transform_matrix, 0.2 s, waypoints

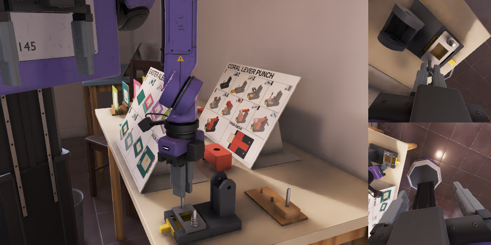R 333 -132 1134, 0 0 -100, 0 -100 0, 94. L 361 110 858, 0 0 -100, -2 -100 0, 13. Base. Camera 726 -351 1190, -59 75 -30, 79 61 -1
right matrix: 1.000 0.001 0.000 0.333 0.001 -1.000 0.000 -0.132 0.000 0.000 -1.000 1.134; gripper: 0.094
left matrix: 1.000 -0.019 0.002 0.361 -0.019 -1.000 0.000 0.110 0.002 0.000 -1.000 0.858; gripper: 0.013
base: 0.000 0.000 0.000

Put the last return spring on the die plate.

right matrix: 1.000 0.001 0.001 0.333 0.001 -1.000 0.001 -0.133 0.001 -0.001 -1.000 1.134
left matrix: 1.000 -0.027 0.003 0.361 -0.027 -1.000 0.000 0.110 0.003 0.000 -1.000 0.852; gripper: 0.000
base: 0.000 0.000 -0.001
